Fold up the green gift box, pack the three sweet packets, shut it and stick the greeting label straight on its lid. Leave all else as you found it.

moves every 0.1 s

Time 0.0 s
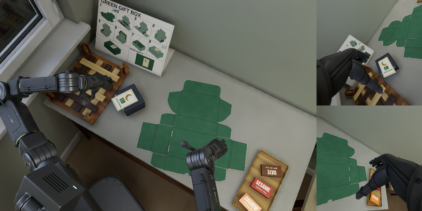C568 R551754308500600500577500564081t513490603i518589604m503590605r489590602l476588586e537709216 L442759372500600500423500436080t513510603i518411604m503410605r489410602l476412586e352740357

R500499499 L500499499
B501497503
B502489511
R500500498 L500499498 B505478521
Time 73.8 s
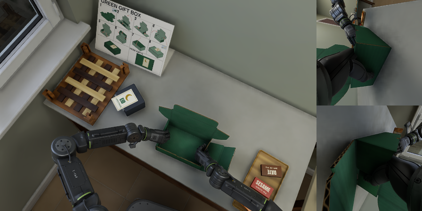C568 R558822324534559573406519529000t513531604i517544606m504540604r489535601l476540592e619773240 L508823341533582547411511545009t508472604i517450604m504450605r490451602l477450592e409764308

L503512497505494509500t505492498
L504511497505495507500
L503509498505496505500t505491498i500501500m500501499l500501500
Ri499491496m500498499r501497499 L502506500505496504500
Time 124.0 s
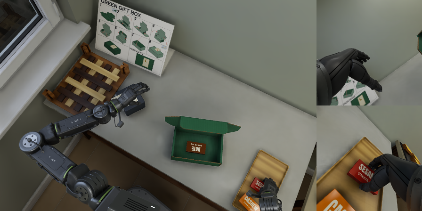C568 R622825281500600500558500582047t513508604i517568605m503568605r490568602l477564592e599759190 L484777375568562538456577453080t512507604i518415605m503414606r490414602l477415587e377767313

R500487500i500491499m500494499
R498472500500499500500
R494455500500497500500
R486445503500494500500
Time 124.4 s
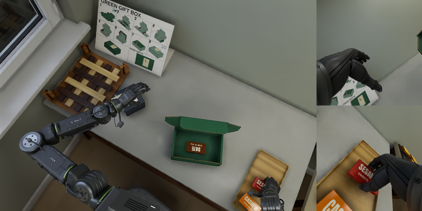C568 R622820281500600500557500582047t513508604i518568605m503568605r490568602l477564592e599757189 L484777375568562538456577453080t512507604i518415605m503414606r490414602l477415587e377767313

R475444509500491500500
R463455517500489500500e504486508
R453470526500489500500e505491519
R447484531500490500500e507494528
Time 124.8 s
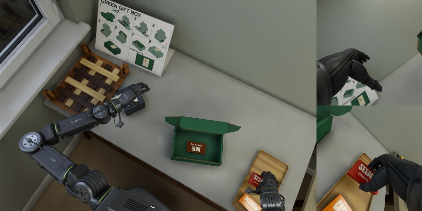C568 R614803285500600500549500587047t513508604i518568605m503568605r490568602l477564592e600753190 L484777374568562538456577453080t512507604i518415605m503414606r490414602l477415587e378767313

R444493534500490500500
R442497535500490500500
R442498535500490500500
R441499535500491501500
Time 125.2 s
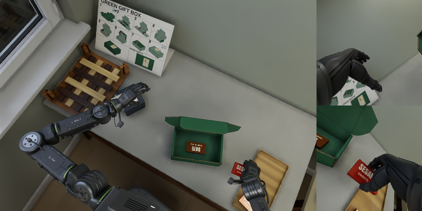C568 R596801296501600500539500592047t513508604i518568605m503568605r490568602l477564592e602753202 L484777375568562538456577453080t512507604i518415605m503414606r490414602l477415587e378767313

R442499535500491501500
R441499536501490501500t499515498e499499551
R442499536501490500500
R442499535501490500500
